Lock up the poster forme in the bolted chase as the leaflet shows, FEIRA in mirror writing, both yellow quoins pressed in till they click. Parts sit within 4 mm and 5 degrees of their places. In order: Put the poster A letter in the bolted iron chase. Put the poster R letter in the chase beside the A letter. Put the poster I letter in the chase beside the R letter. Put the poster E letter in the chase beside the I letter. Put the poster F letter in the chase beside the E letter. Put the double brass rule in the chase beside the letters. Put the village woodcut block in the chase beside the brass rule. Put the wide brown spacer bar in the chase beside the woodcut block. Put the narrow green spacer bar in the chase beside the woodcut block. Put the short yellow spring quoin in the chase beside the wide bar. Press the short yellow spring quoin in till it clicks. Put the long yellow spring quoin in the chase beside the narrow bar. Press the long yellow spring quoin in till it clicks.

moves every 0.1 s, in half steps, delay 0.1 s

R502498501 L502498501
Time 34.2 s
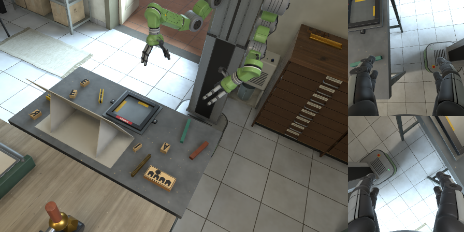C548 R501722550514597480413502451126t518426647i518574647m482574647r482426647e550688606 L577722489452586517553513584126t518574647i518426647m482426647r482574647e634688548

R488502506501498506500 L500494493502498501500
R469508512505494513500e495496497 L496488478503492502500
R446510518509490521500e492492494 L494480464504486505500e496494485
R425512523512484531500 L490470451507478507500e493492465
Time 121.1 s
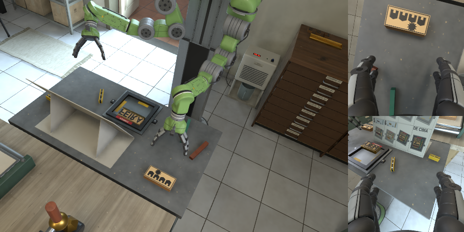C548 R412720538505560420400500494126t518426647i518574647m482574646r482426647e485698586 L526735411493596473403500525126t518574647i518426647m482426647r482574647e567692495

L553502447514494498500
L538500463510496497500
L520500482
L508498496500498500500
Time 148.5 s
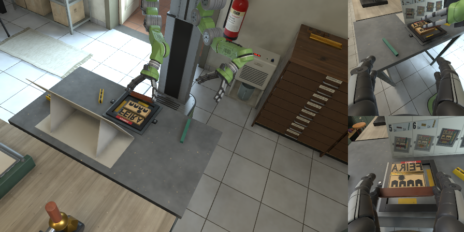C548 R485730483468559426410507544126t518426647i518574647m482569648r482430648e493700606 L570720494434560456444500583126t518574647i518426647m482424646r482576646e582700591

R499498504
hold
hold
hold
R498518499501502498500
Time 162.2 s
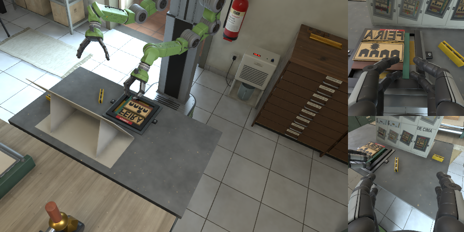C548 R417720537505560420400500494126t518426647i518574647m482576646r482424646e467705638 L472744494467566433410500544028t518522647i518478647m482484646r482518646e549708589

R488504506499494502500t500508500i500491500m500489501r500510501 L502484501t500507500i500492500m500483500r500510501
R474512513497488500500t500511500i500489500m500487501r500513501 L502472501t500512500i500487500m500475500r500516501
R454520519498480499500t500510500i500490500m500489500r500512500 L507458500497502500500t500516500i500484500m500476499r500518500
R441526524498474499500t500508499i500490499m500490499r500511499 L514450500497508500500t500516500i500483500m500483500r500517500
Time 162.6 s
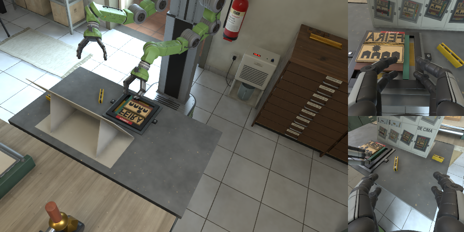C548 R415721538508560420401500490115t518434647i518565647m482566647r482434647e465705638 L472740494466566433410499544041t518529647i518472647m482470647r482528647e549708589

R428532529497470500500t500505499i500490499m500490499r500510499 L526446499497516500500m500492500
R421534532496468499500t500505500i500489500m500489500r500511500 L538450498497524500500
R422532530496468499500t500506500i500488500m500488500r500513500 L550458496498530503500r500502500
R430530529497472500500t500508500i500488500m500488500r500513500 L555464495498532503500m500501500
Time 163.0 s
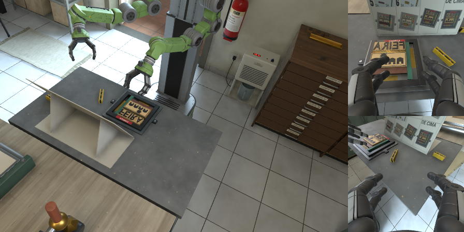C548 R400728544526558423405501468094t518443646i518553646m482553646r482448646e449702633 L477730494459565436416500554073t518545647i518456647m482454646r482544647e554706590

R445522522497478500500t500509500i500488500m500488500r500512500 L557470496498532503500
R461514517499484502500t500509500i500488500m500488500r500512500 L557472496496534502500
R481504509t500508500i500488500m500488500r500512500 L552476495498532503500
Rt500508500i500488500m500488500r500512500 L545478495498528503500
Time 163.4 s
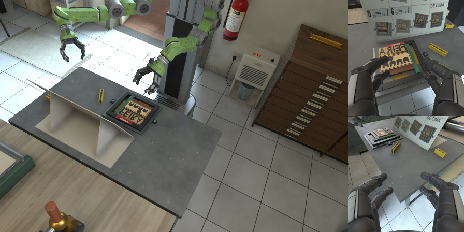C548 R388734549540555427413500452068t518454647i518538647m482538647r482463647e432695629 L488723493444562446431500572074t518545647i518455647m482455646r482545647e561705591

Rt500510500i500489500m500490500r500505500 L537482497498522503500
R504498501500500500500t500512500i500495500m500495500r500505500 L528486498498516503500
Rt500512500i500496500m500496500r500503500
Rt500503500i500494499m500494499r500506499 L504498501
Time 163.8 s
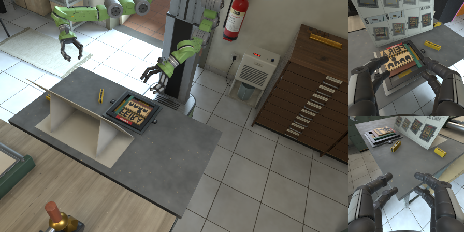C548 R387734549541556428413500451041t518468647i518526647m482526647r482474647e431695629 L495719492433560455444500583074t518545647i518455647m482455646r482545647e564705589

Rt500514496i500476492m500476492r500524492
Rt500504500i500501500m500501500r500500501 Le497512490
Rt500511498i500491497m500491497r500510497 Le497512490
Rt500497502i500512504m500512504r500488504
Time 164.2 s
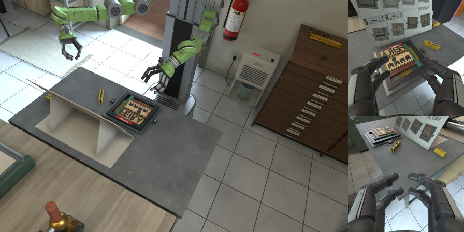C548 R387734549541556428413500451017t518479645i518512643m482512643r482488643e431695629 L495719492433560455444500583074t518545647i518455647m482455646r482545647e564705589

Rt500497501i500508502m500508502r500492502
R502498501
hold
Rr500498500 B501498502
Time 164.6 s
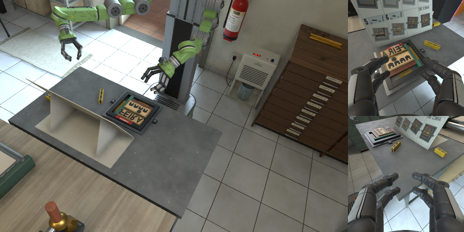C548 R387734549541556428413500451030t518477646i518522646m482522646r482478647e431695629 L495719492433560455444500583074t518545647i518455647m482455646r482545647e564706589

B502491507
B505482516
B508473525
B511464532
